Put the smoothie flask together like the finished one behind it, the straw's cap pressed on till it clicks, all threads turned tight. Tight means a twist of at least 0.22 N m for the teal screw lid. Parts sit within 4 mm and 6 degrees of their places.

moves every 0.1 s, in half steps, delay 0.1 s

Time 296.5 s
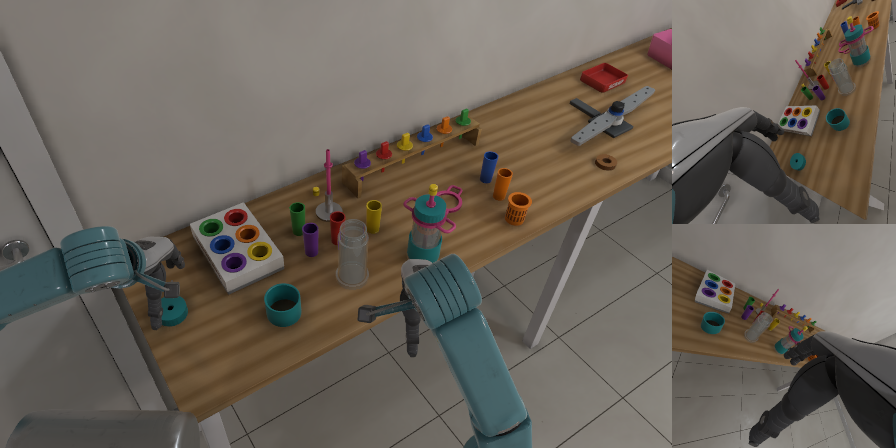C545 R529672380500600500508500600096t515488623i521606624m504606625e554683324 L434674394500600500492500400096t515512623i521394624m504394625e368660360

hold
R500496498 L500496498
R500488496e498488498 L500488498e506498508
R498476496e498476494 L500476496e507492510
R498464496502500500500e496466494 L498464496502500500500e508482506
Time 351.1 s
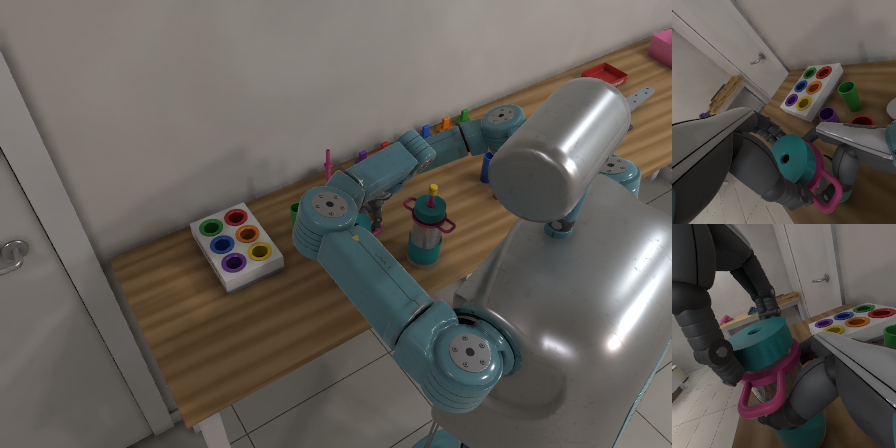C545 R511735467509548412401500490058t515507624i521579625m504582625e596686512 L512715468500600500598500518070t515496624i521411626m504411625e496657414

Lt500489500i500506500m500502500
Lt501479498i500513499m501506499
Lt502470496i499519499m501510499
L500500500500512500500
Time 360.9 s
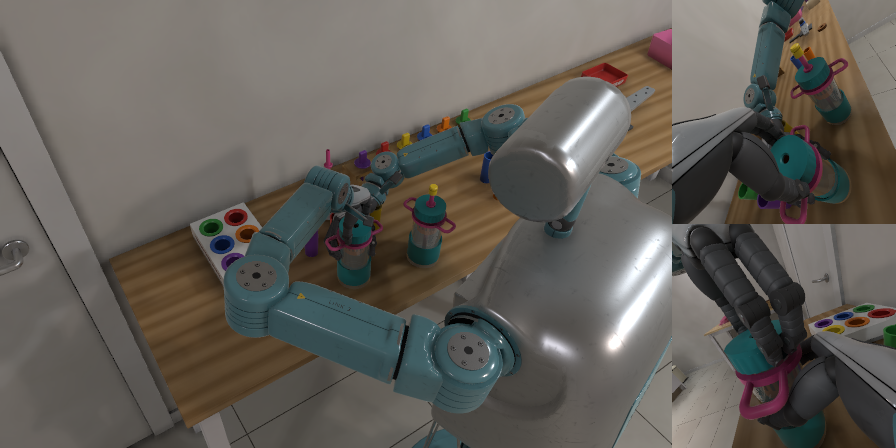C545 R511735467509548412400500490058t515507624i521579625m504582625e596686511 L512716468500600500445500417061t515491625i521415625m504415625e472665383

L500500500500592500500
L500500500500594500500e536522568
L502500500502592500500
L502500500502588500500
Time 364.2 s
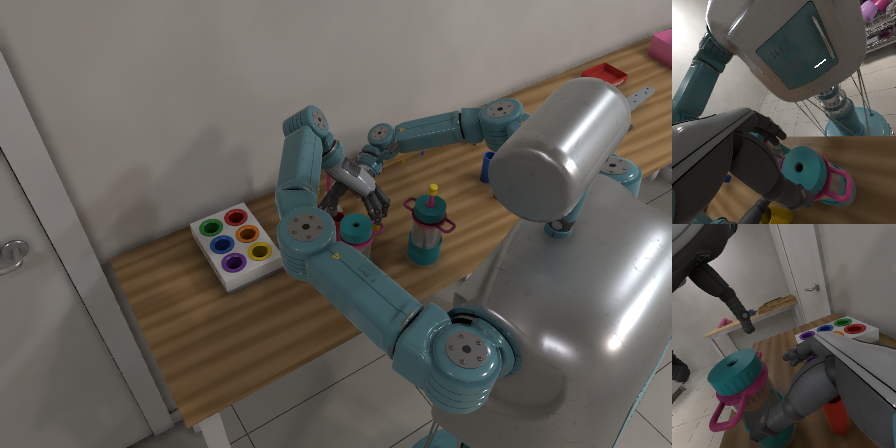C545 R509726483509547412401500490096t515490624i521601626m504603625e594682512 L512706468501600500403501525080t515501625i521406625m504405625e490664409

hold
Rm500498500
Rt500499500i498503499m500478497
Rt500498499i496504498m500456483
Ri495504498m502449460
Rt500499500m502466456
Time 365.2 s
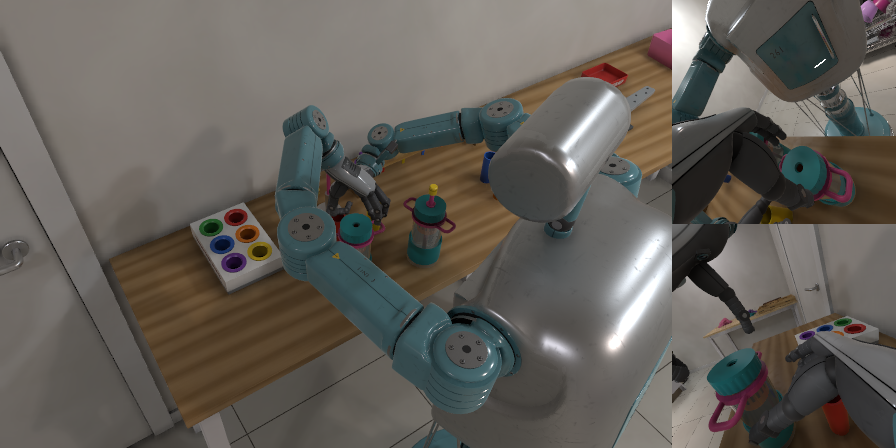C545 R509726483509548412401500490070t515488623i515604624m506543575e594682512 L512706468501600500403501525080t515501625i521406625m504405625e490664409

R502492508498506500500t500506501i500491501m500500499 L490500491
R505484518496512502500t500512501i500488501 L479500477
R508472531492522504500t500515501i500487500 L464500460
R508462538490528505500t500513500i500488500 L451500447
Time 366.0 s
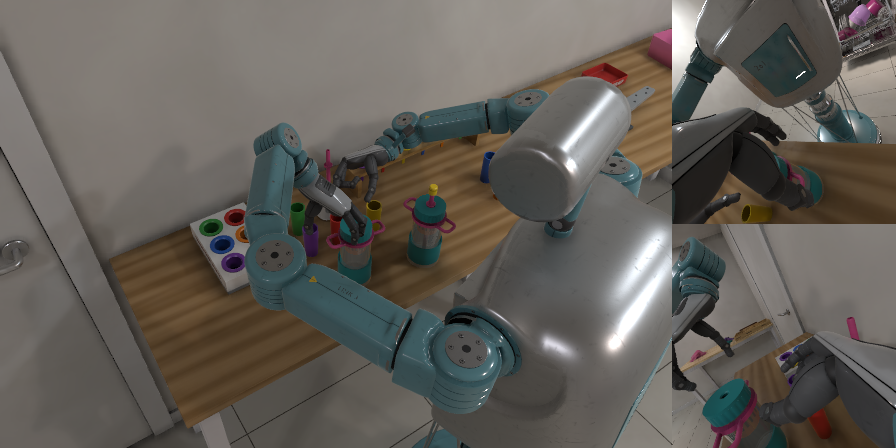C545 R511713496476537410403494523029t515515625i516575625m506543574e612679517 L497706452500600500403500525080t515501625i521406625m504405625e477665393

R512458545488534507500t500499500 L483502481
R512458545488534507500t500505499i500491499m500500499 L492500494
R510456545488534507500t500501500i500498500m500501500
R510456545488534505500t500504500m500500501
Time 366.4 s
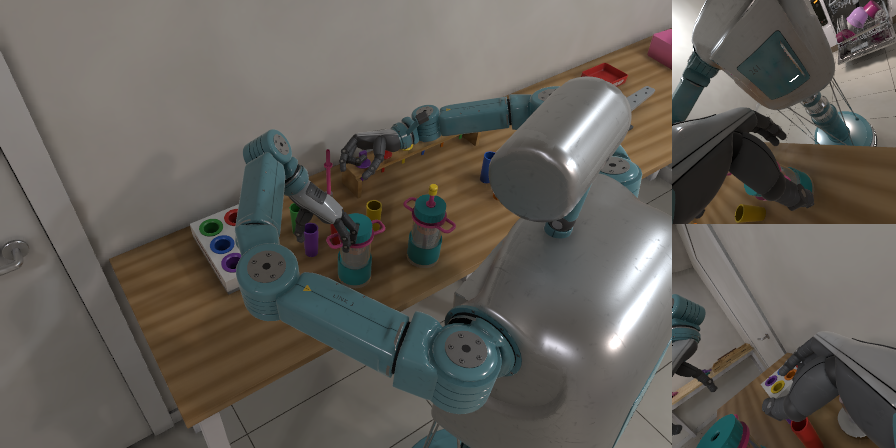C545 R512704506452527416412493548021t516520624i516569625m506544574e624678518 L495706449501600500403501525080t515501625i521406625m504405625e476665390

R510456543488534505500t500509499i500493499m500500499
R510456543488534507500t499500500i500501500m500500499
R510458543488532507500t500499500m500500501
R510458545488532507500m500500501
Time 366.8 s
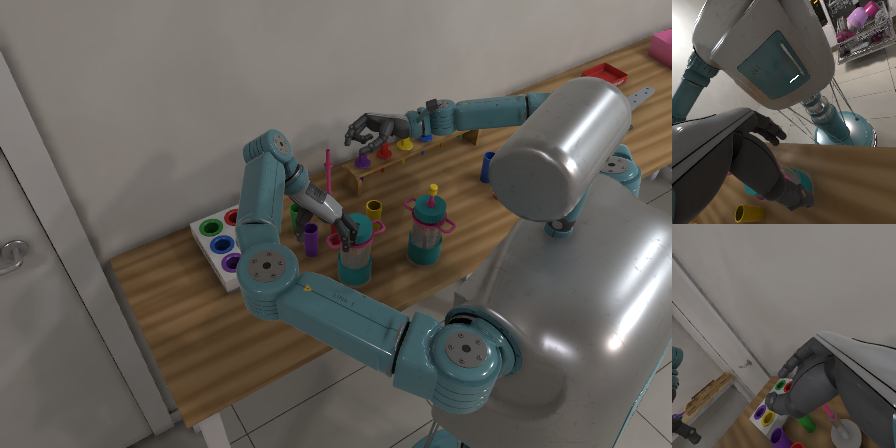C545 R514694516432517429427494568019t515523624i516570625m506544574e633678518 L495706449501600500403501525080t515501625i521406625m504405625e476665390

R510456543488534507500
R510458543488534507500
R508478540490534507500
R506508538490532507500
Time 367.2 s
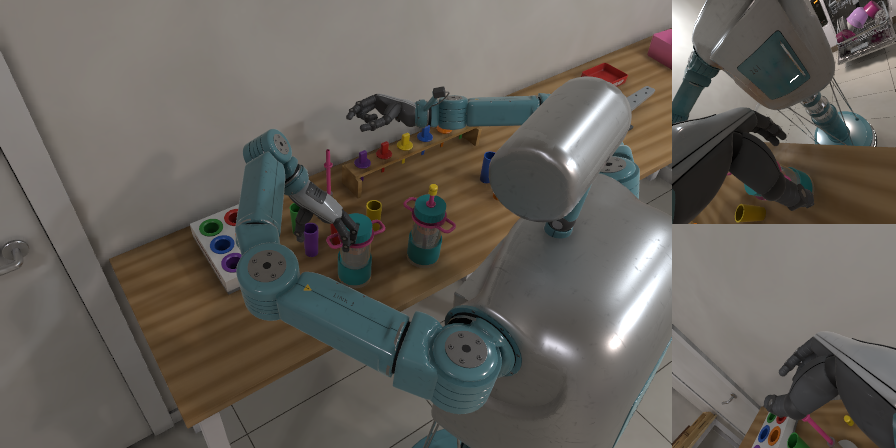C545 R515686525417509444444497583020t515522624i516571625m506544574e637679517 L495706449501600500403501525080t515501625i521406625m504405625e476665390

R504550528492524506500
R503584516496514504500
R500598506498506502500
R496598500
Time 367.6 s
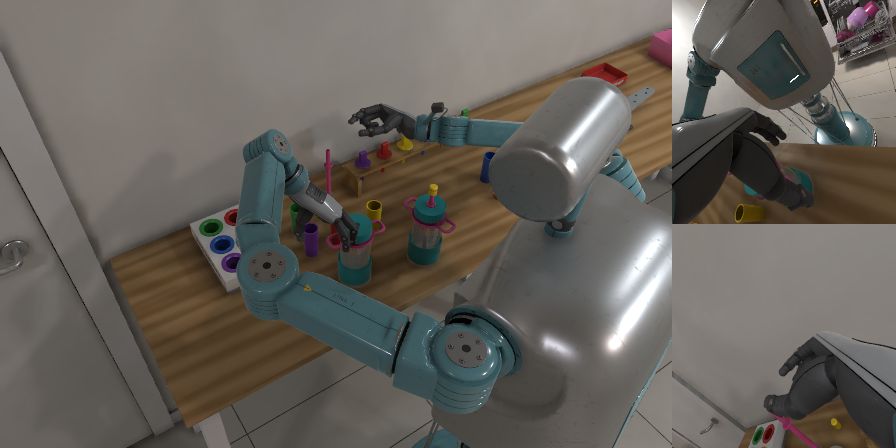C545 R515701530410504457457500590020t515522624i516571625m506544574e638699510 L495706449501600500403501525080t515501625i521406625m504405625e476665390

R486574493
R475540487
R477514489
R488504495
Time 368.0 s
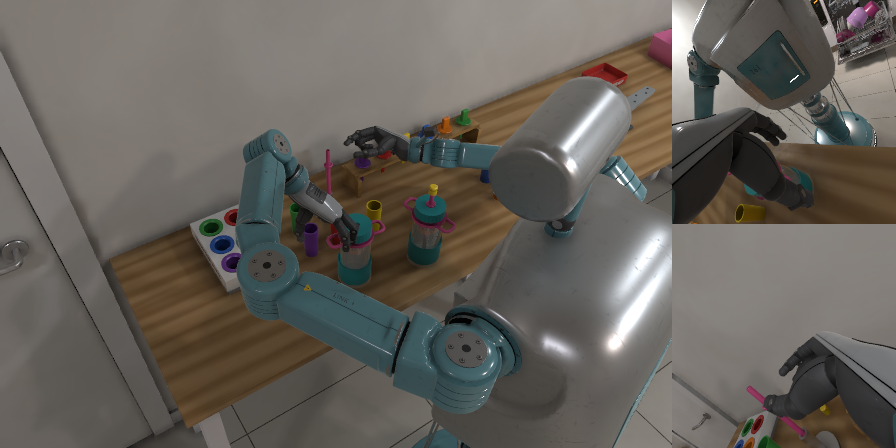C545 R512711528410503457457500590020t515522624i516571625m506544574e635707507 L495706449500600500403501525080t515501625i521406625m504405625e476665390

hold
R500500500
hold
R488500493
R473500484
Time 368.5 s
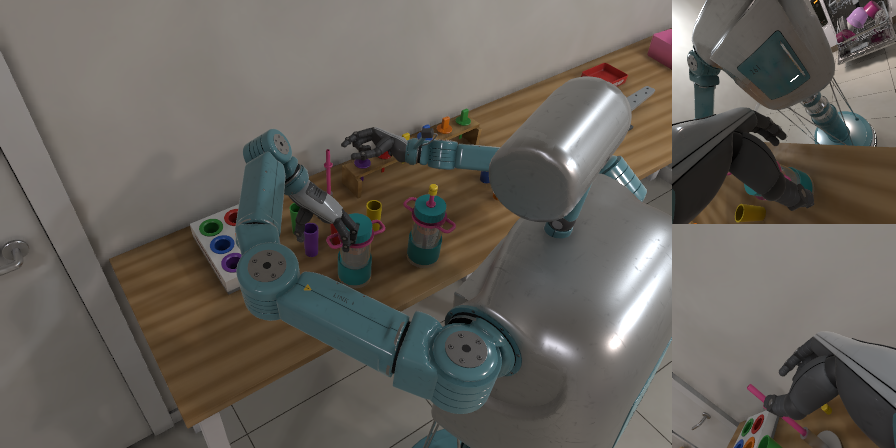C545 R511711528410503457457500590020t515522624i516571625m506544574e633708506 L495706449500600500403501525080t515501625i521406625m504405625e476665390

R457502478
R449502475
R455502477
R465500484
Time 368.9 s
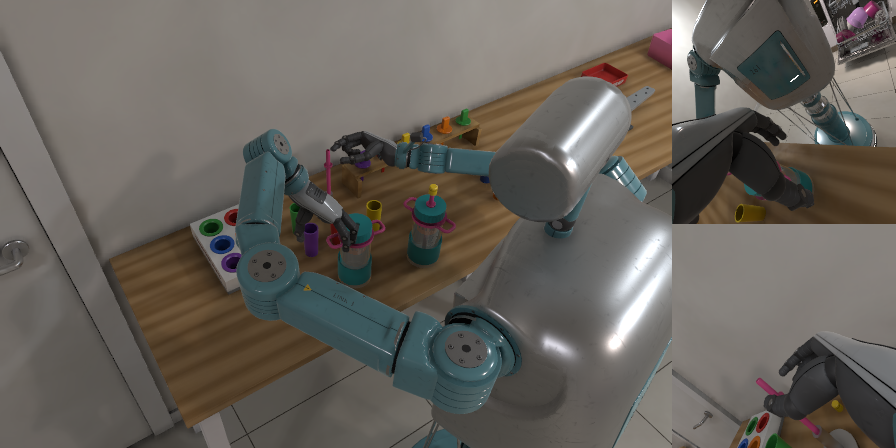C545 R502712523410503457457500590020t515522624i516571625m506544574e624711505 L495706449500600500403501525080t515501625i521406625m504405625e476665391

R480500491
R492500496
hold
hold
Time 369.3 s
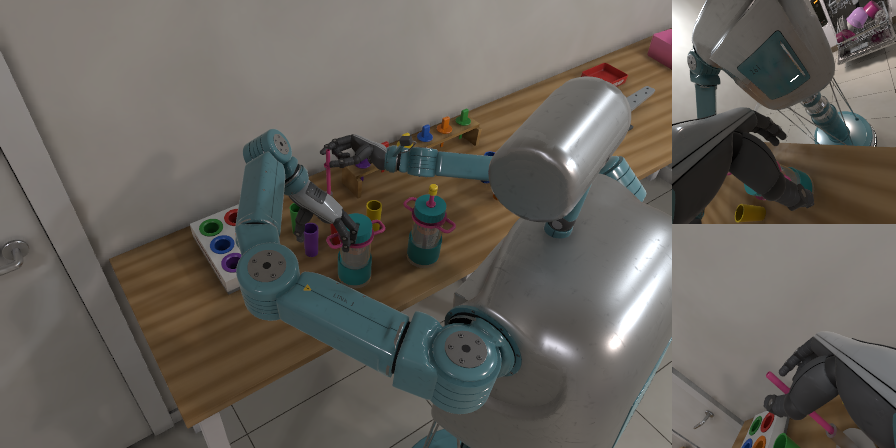C545 R498712522410503457457500590020t515522624i516571625m506544574e622711505 L495706449500600500403501525080t515501625i521406625m504405625e476665391

Rt500504500i500497500
Rt500505500i500496500
Ri499496500
Rt499504500i499496500
Rt500503500i500496500
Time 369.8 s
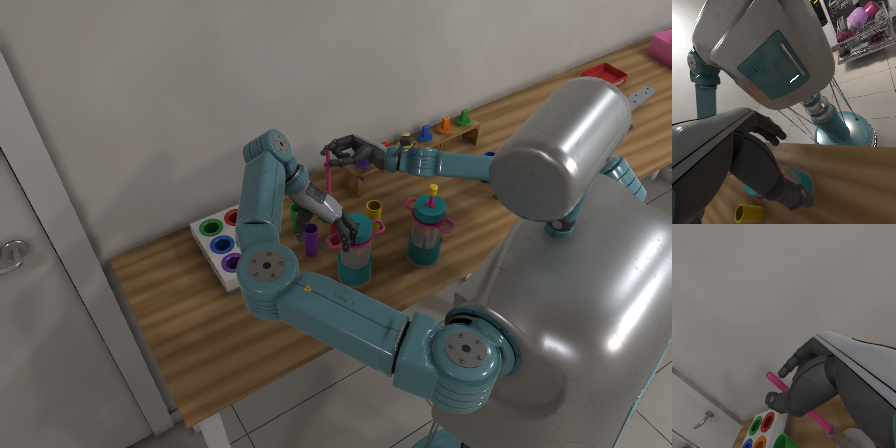C545 R498711522410503457457500590013t515527624i515567625m506543574e622711505 L495706449501600500403501525080t515501625i521406625m504405625e476665390

Rt500503500i500495500
Rt500504500i500495500
Ri500495500
Rt500504500i501495500
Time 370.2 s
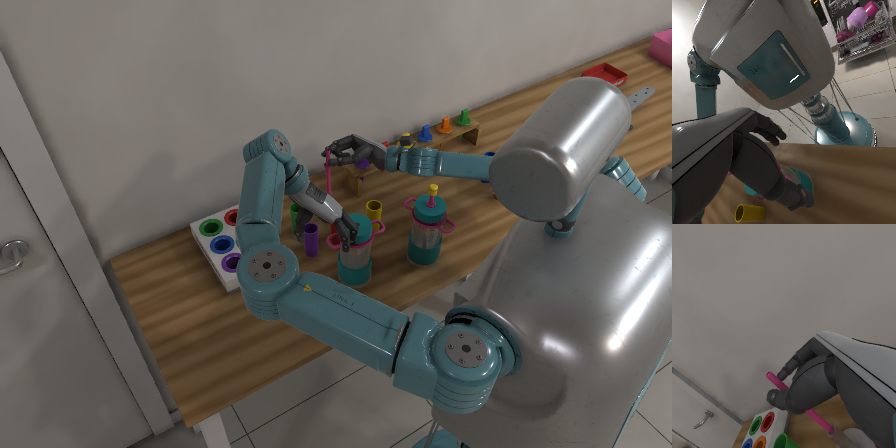C545 R498712522410503457457500590007t515531624i515562626m506543574e622711505 L495706449501600500403501525080t515501625i521406625m504405625e476665390

Rt500504500i501495500
Rt500504500i501495500
Rt500504500i501495500
Rt500501499i500498499
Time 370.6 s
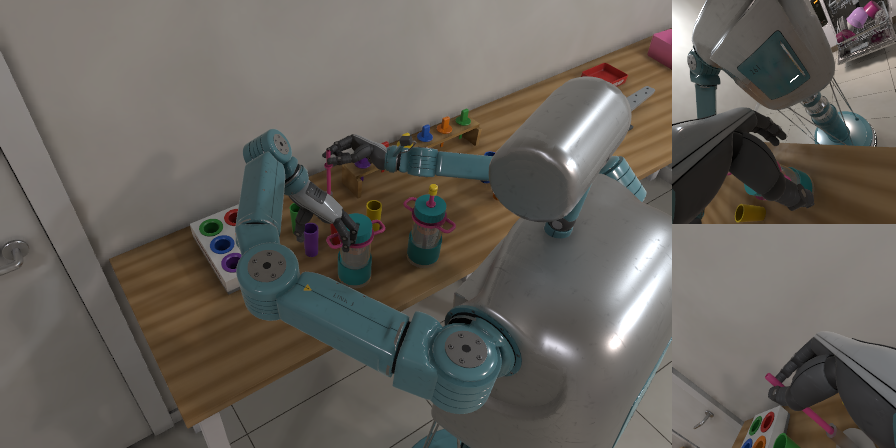C545 R498712522410503457457500590000t515535625i516557626m506543574e622711505 L495706449501600500403501525080t515501625i521406625m504405625e476665390

Rt500505498i500495497m500500499
Rt501508498i501492497m500500497
Ri501493498
R500494500m500500497
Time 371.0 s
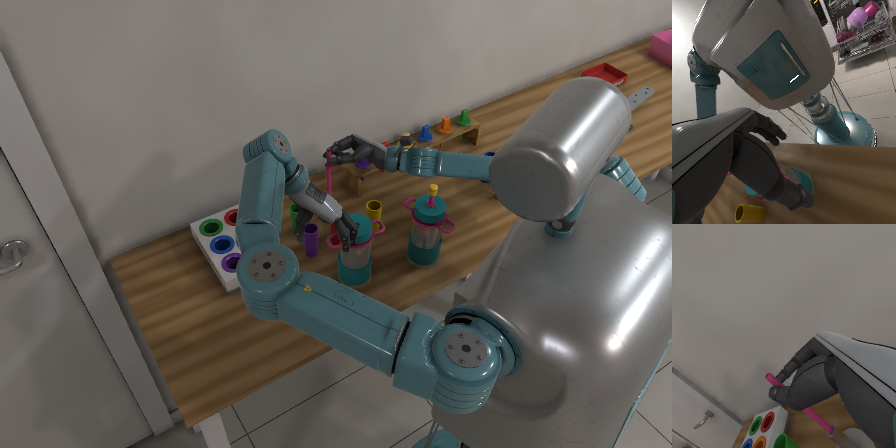C545 R498712522410503457457500590000t515536624i516556625m506544572e622711505 L495706449501600500403501525080t515501625i521406625m504405625e476665390

R500474500t500506498m500500497
R500448500m500500497
R500420500m500500497
R498406496500496500500
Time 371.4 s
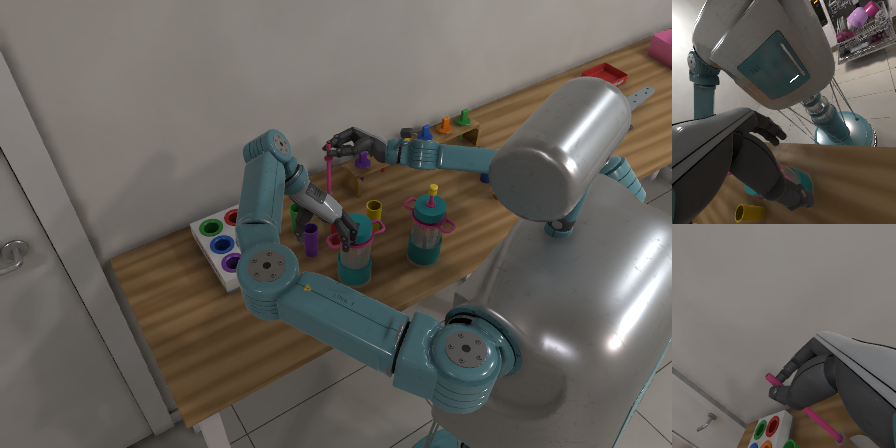C545 R498704522410503457457500590000t515536624i516556625m506544569e622708507 L495706449501600500403501525080t515501625i521406625m504405625e476665390

R495408490500486498500m500500497
R491422481500474498500
R489442477498468498500m500500497
R487460475498466498500
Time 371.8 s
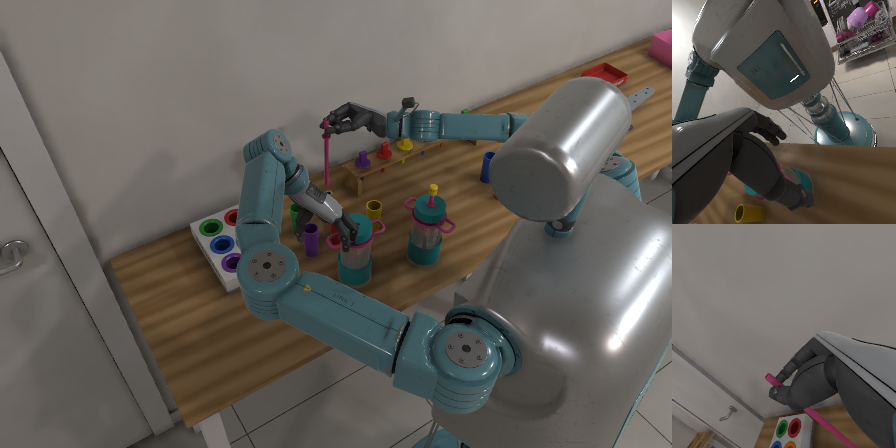C545 R497685517418504443443501582000t515535624i516556625m507544565e621685517 L495706449500600500403501525080t515501625i521406625m504405625e476665390

R489466473498464498500
R494466468500462498500t501507498m500501498
R500468460500464498500
R505470450500464498500
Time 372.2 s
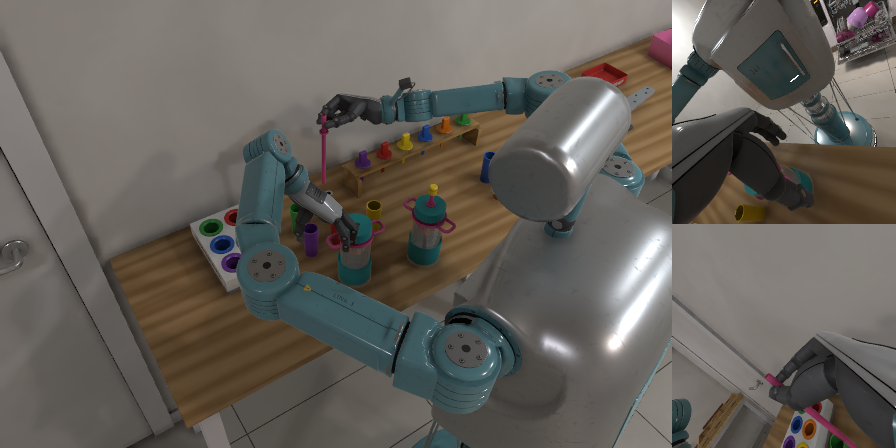C545 R496678511433504426426502567000t515536624i516556625m507545563e617669519 L495706449500600499403501525080t515501625i521406625m504405625e476665391

R511470443500462496500
R518468433500462496500
R526468423498464498500
R531468418498464498500
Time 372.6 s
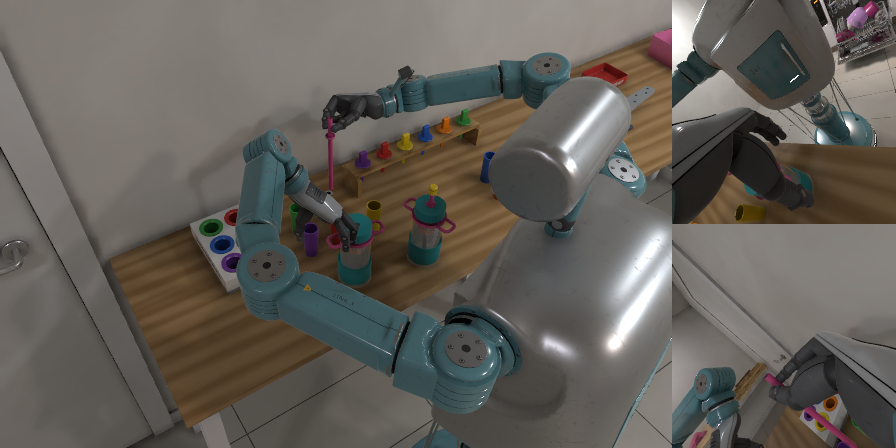C545 R501671495458504409409504542000t515536624i516556625m507545563e613657518 L495706449501600500403501525080t515501625i521406625m504405625e476665391

R535468414498464498500
R537470412498464498500e496466494 Le500500502
R537476414500466500500e494472494
R532484426500470500500e492478494
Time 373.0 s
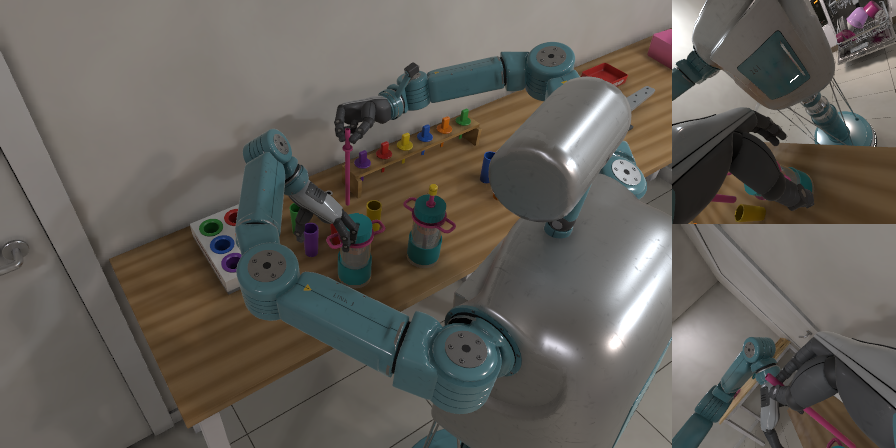C545 R509665477483504402402506518000t515536624i516556625m507545563e612651516 L495706449501600499403501525080t515501625i521406625m504405625e476665391

R521508451500480500500e490496497
R509524478500490500500e496510502
R502518494e500510502
Re498508502
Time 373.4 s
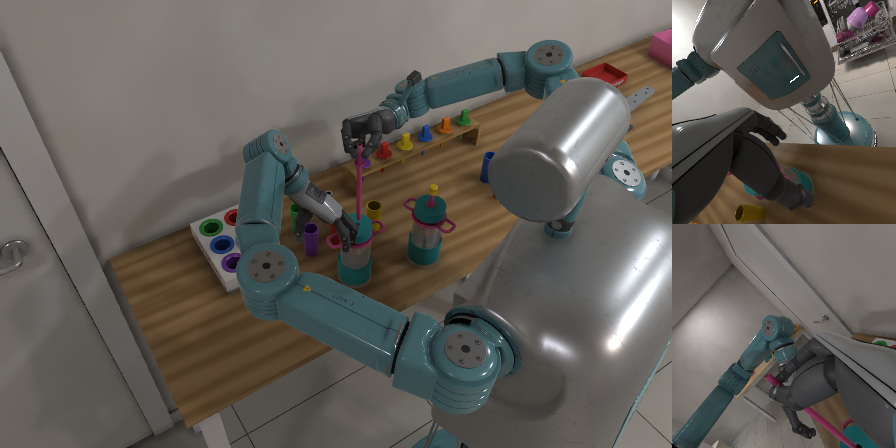C545 R513667470492504400400506508000t515536624i516556625m507545563e611651516 L495706450501600500403501525080t515501625i521406625m504405625e476665390

hold
L500500500
hold
hold
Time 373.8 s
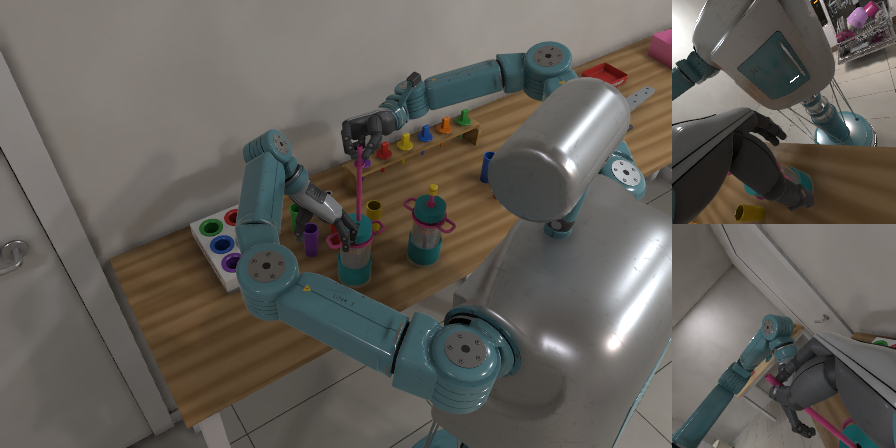C545 R513667470492504400400506508000t515536624i516556625m507545563e611652516 L495706449501600500403501525080t515501625i521406625m504405625e476665390

R498506500
R494516500
R494520500
R498518500
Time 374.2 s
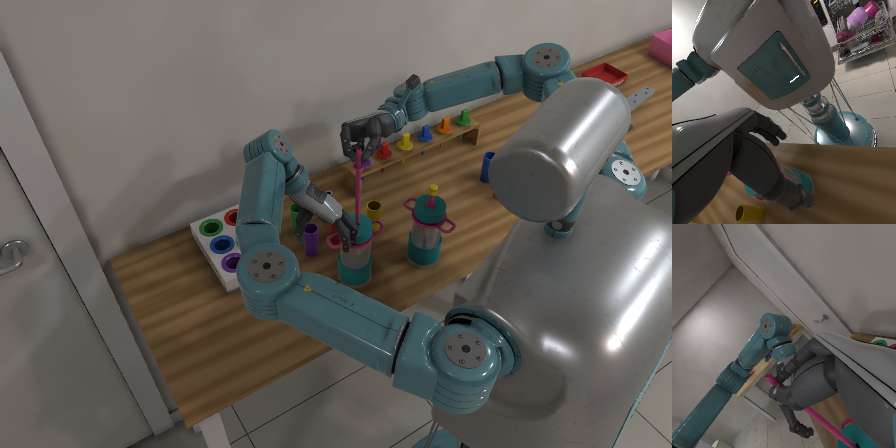C545 R512670470492504400400506508000t515536624i516556625m507545563e610653517 L495706449501600500403501525080t515501625i521406625m504405625e476665390

R500516498
R500516498
R500512500
hold
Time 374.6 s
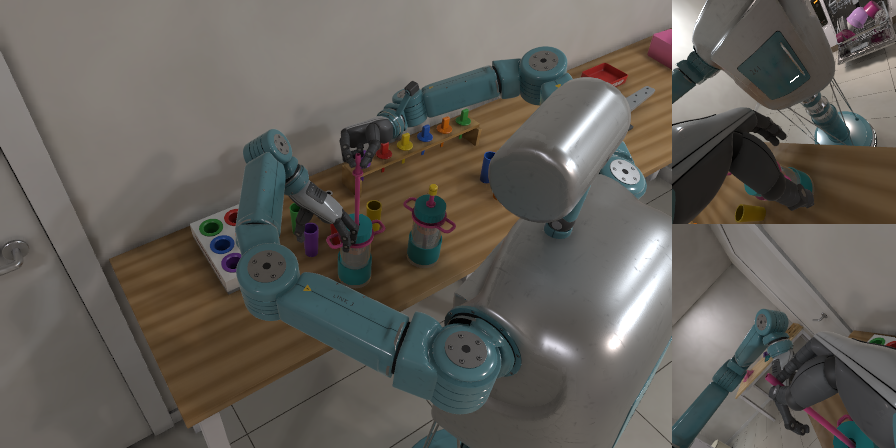C545 R512673470492504400400506508000t515536624i516556625m507545563e609655517 L495706449501600500403501525080t515501625i521406625m504405625e476665390

hold
R500522500
R500544500
R500558500
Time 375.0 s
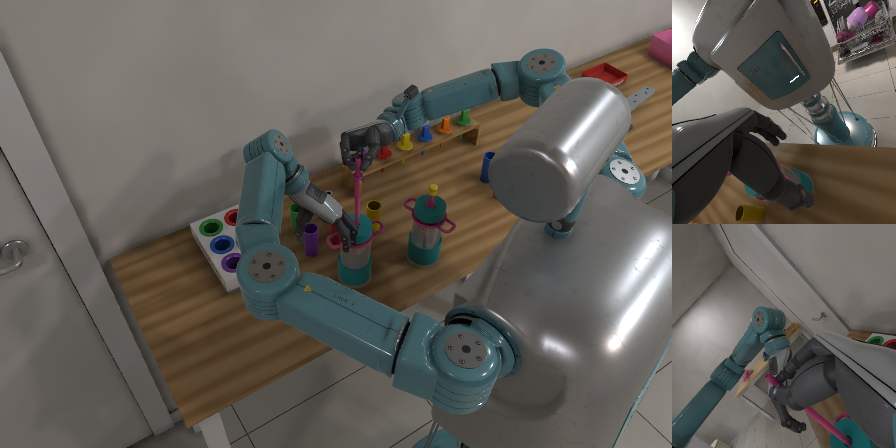C545 R512677470492504400400506508000t515536624i516556625m507545563e609658517 L495706449500600500403501525080t515501625i521406625m504405625e476665390

R500560500
R500550500
R500534500
R500524500
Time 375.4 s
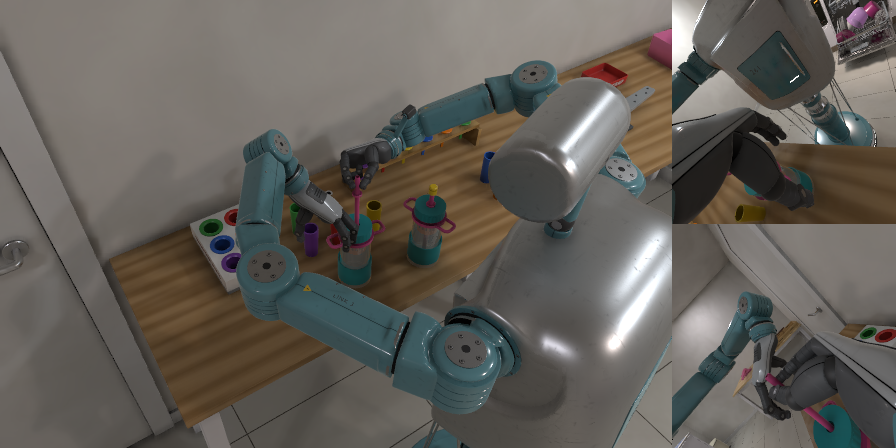C545 R512688470492504400400506508000t515536624i516556625m507545563e607664517 L495706449501600500403501525080t515501625i521406625m504405625e476665390

R500520500
hold
R500504500
hold
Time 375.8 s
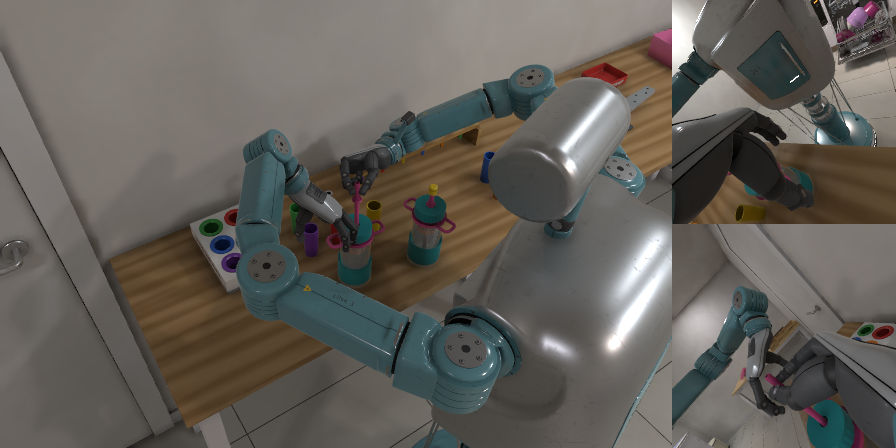C545 R512691470492504400400506508000t515536624i516556625m507545563e607665517 L495706449501600500403501525080t515501625i521406625m504405625e476665390

R500500500
R500502500
R500518500
R500538500
R500554500
R500560500500500502500
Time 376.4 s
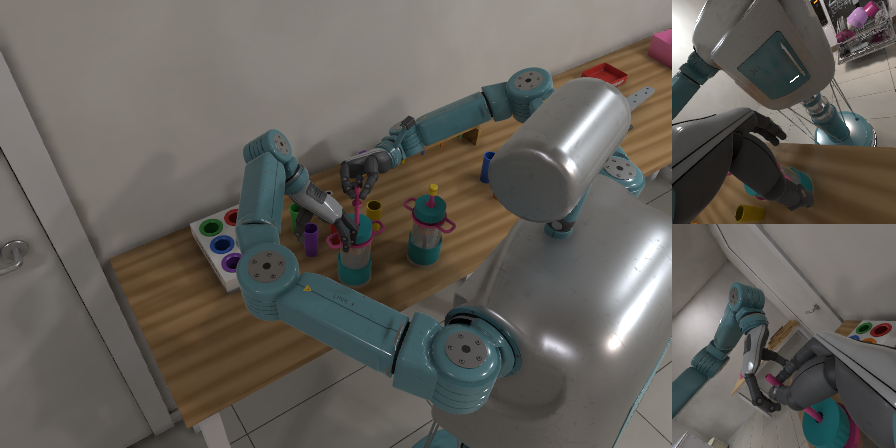C545 R512696470492504400400506508000t515536624i516556625m507545563e606670517 L495706449500600500403501525080t515501625i521406625m504405625e476665390

R500554500
R500542500t502507498
R500530500
R500522500
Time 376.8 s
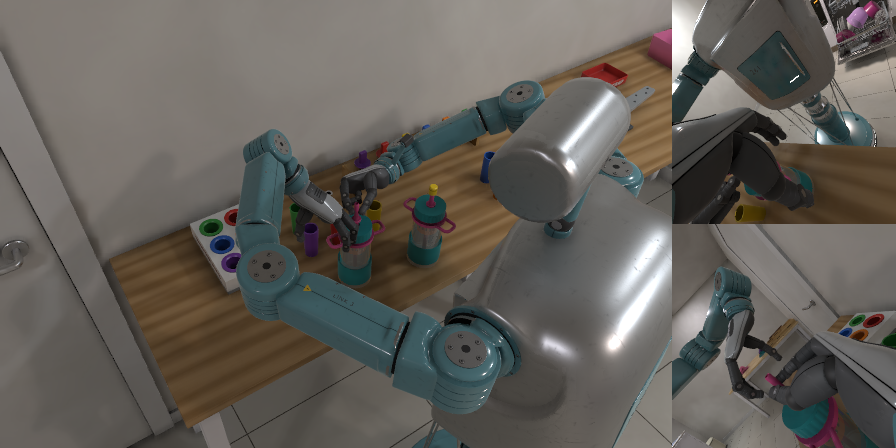C545 R512706470492504400400505508000t515536624i516556625m507545563e604675516 L495706449500600500403501525080t515501625i521406625m504405625e476665390

R500512500
hold
hold
Rt501503499i501497499
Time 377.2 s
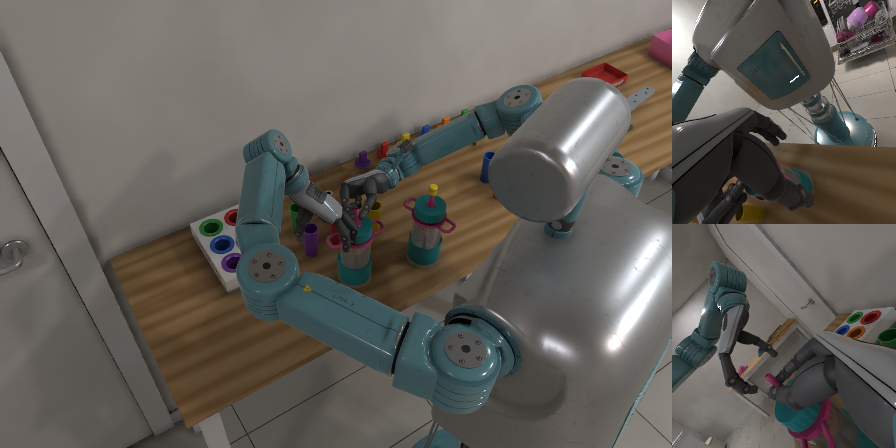C545 R512708470492504400400505508000t516536624i516556625m507545563e604677516 L495706449500600500403501525080t515501625i521406625m504405625e476665390

Rt499500500i500499500
Rt500499500i500501500
Rt500499500i499502500
Rt500498500i499502500
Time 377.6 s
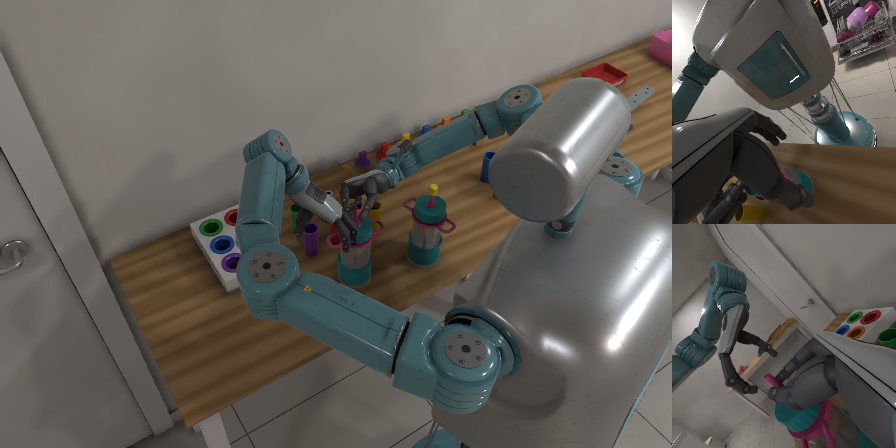C545 R512708470492504400400505508002t516534624i516557626m507545563e604677516 L495706449501600500403501525080t515501625i521406625m504405625e476665390

Rt500497500i499503500
Rt500492500i499509500m500499504
Rt500492500i500511500
Ri500508500m500499508
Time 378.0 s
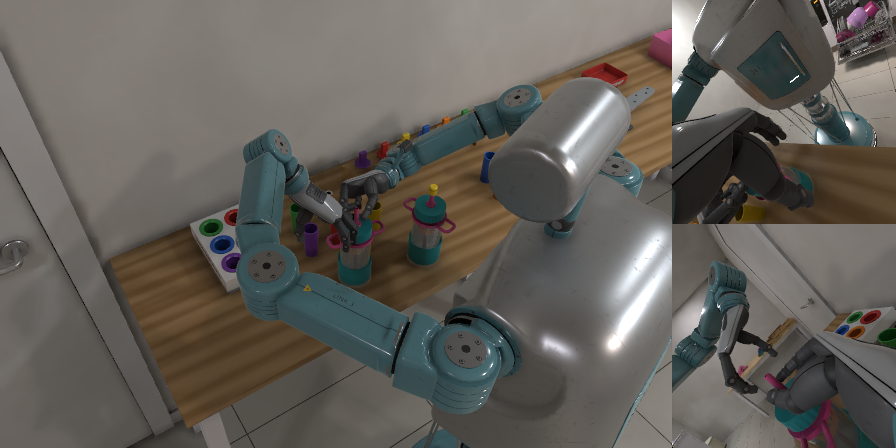C545 R512708470492504400400505508012t516527624i515565626m507544566e604677516 L495706449501600500403501525080t515501625i521406625m504405625e476665390

Ri500504500m500500505
Rm500501504
Rm500500502
R500500506m500500502
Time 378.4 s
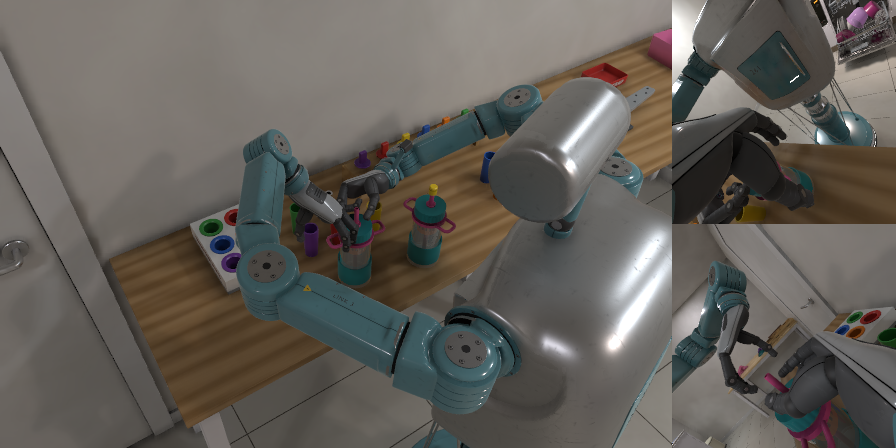C545 R512708470492504400400505508017t515525624i515569626m507544571e604677516 L495706449501600500403501525080t515501625i521406625m504405625e476665390

R501500520m500500502
R502500534
R504498544m499500502
R504498544
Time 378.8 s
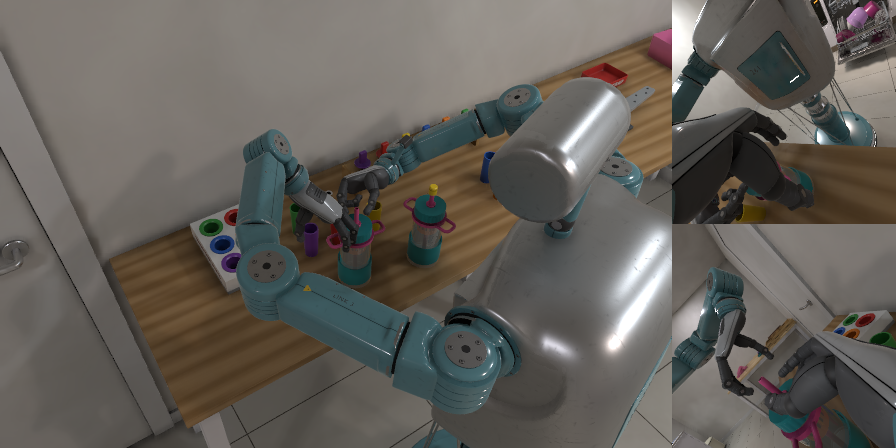C545 R512708476492504400400505508017t515524624i515569626m506544573e604676516 L495706449501600500403501525080t515501625i521406625m504405625e476665390

R504498536m500500501
R503498522
hold
hold
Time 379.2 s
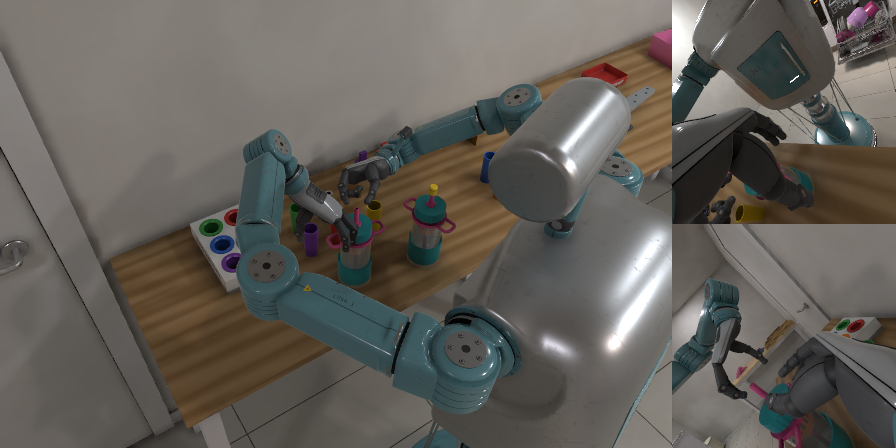C545 R513708481492504400400505508017t515524624i515569626m506544574e604676516 L495706449501600500403501525080t515501625i521406625m504405625e476665390

hold
Rt500499500i500502500
Rt500491502i500511502m499500511
Rt499478502i502523502m498509532
Rt500470499i502526499m497538546
Rt500474497i504522496m498559536
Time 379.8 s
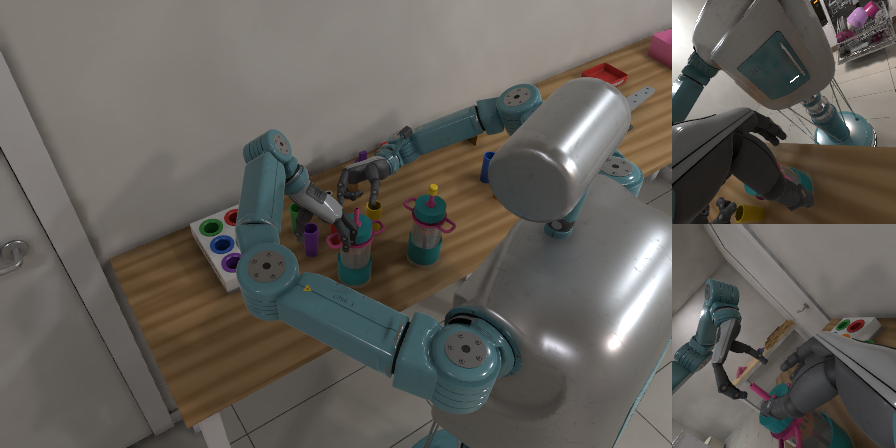C545 R513708481492504400400505508054t515504626i517593628m504555609e604676516 L495706449501600500403501525080t515501625i521406625m504405625e476665390

Rt500483497i504513497m500551517
Rm501526502
Rt500497499i502506498m501510499
hold
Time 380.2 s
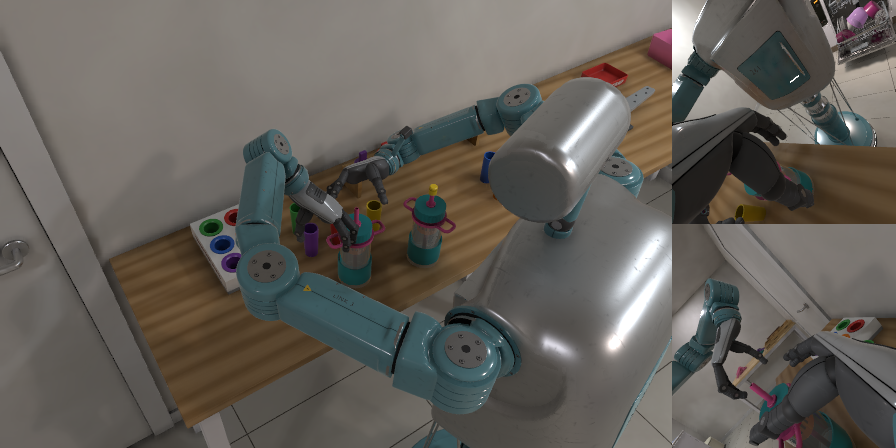C545 R513708481492504400400505508096t515488623i521603625m504604625e604676516 L495706449501600500403501525080t515501625i521406625m504405625e476665390

Rm500502500
hold
R500502502500500498500t500508501i500499500m500496500
R500504506504506494500t500514501i500493500m500490500
R499508510509512490500t500516501i500491500m500488500e516478505
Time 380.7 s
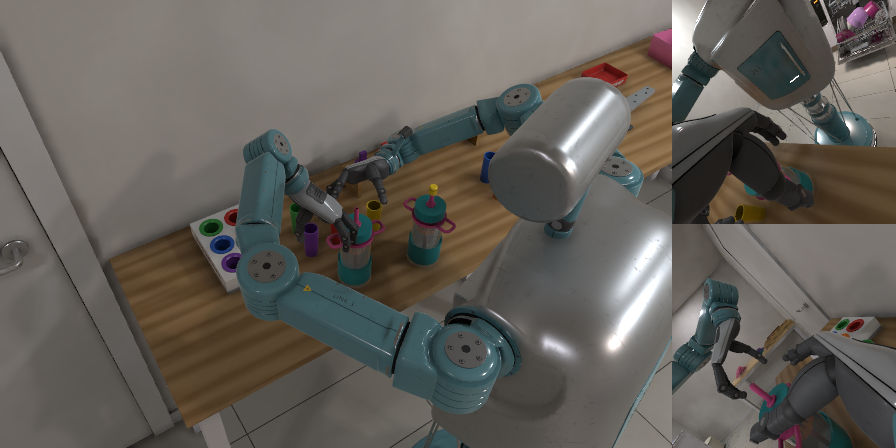C545 R513708482491505401401507510089t515495624i521598626m504602625e604675516 L495706449501600500403501525080t515501625i521406625m504405625e476665390

R501512514513520487500t500513500i500493499m500488500e526468507
R499514516517524483500t500513500i500492499m500488500e534466508
R499518518517526481500t500513500i500490499m500488500e530468508
R499518518517526481500t500512500i500489500m500488500e526466505
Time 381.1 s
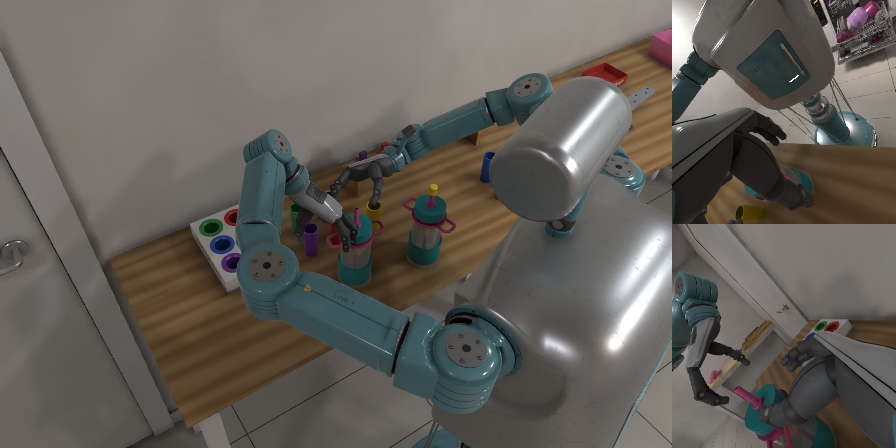C545 R512711485478516404404515524062t515510624i521588625m504588625e609670517 L495706449501600500403501525080t515501625i521406625m504405625e476665390

R499516518519526479500t500504500i500488500m500488500e522464503
R499514518519526479500t500502500i500495500m500495500e516462501
R499516520519526481500t500502500i500495500m500495500
R495516520517526481500i500497500
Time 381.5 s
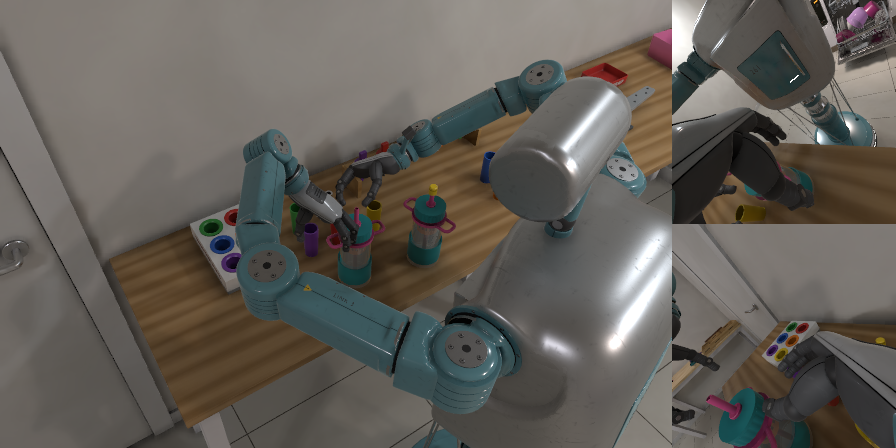C545 R511716490462534414415524547043t515518624i521576625m504576625e614661518 L495706449501600500403501525080t515501625i521406625m504405625e476665390

R493516524517526481500m500498500
R491516526519526481500
R490516530519526479500t500503500i500498500m500499500
R488516531517526479500t501507499i500495499m500497499
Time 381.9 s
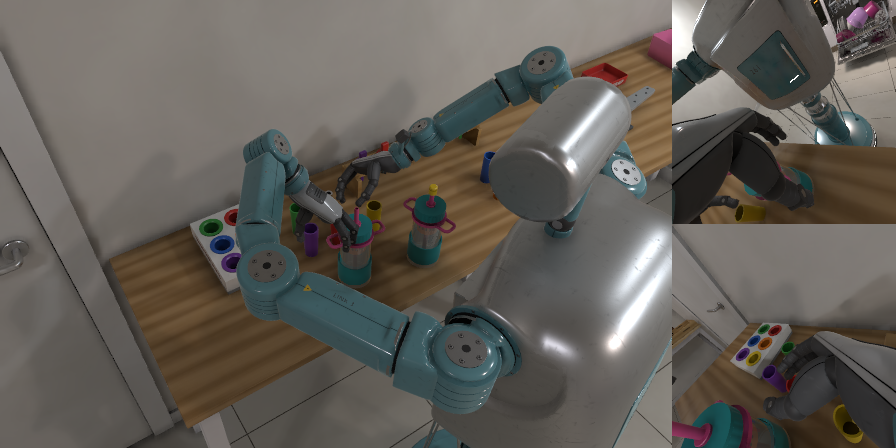C545 R509720496453551428430528566038t515520624i521573625m505573625e610652516 L495706449500600499403501525080t515501625i521406625m504405625e476665390

R486516533517526481500t501500500i501500500m499500500e457456480
R484516537519526481500t500498500m500501500e455462477
R482516541519526479500e449464473
R478518543519526479500i500501500e446470471
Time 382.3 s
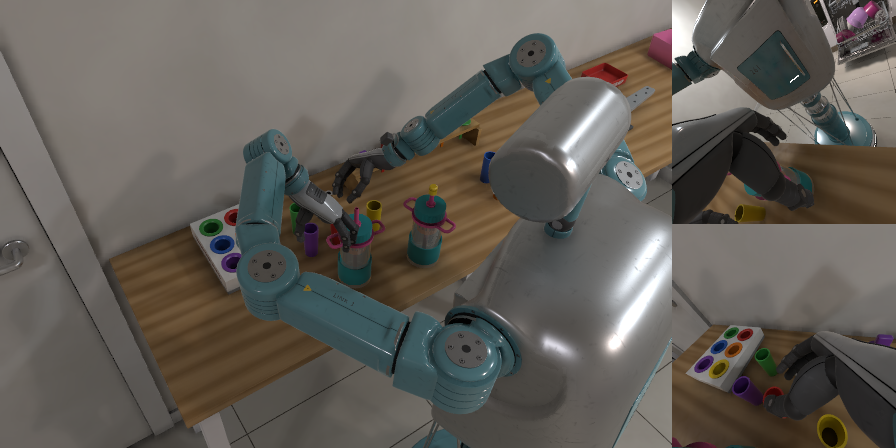C545 R506724504449566445448527581037t515521624i522573625m504573625e601643511 L495706449500600499403501525080t515501625i521406625m504405625e476665391

R475518547519526479500e445484473
R475516549519526481500e445496475
R473518551517526481500e449506477
R469518554517528481500e449522481
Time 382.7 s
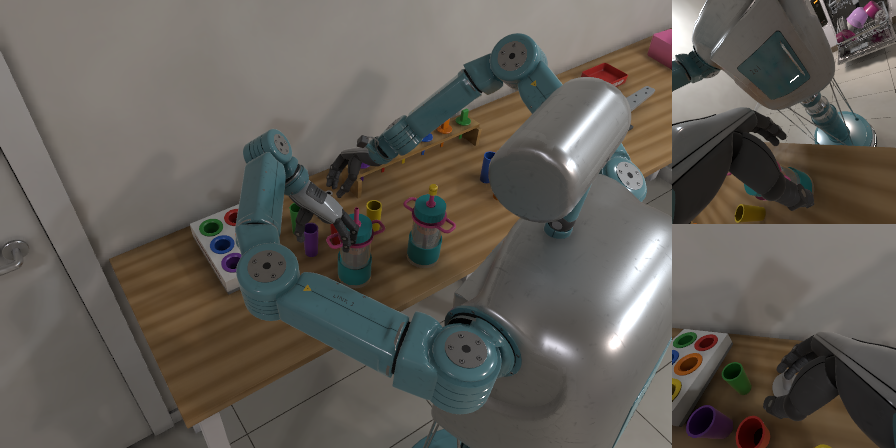C545 R501728514450578463466522591037t515521624i521573625m504573625e592641507 L495706449500600500403501525080t515501625i521406625m504405625e476665390

R469518554519528479500e455534485
R469516556519526481500e455546487 Le500498500
R469518556517526481500e453554483
R469520556517526481500e451568481
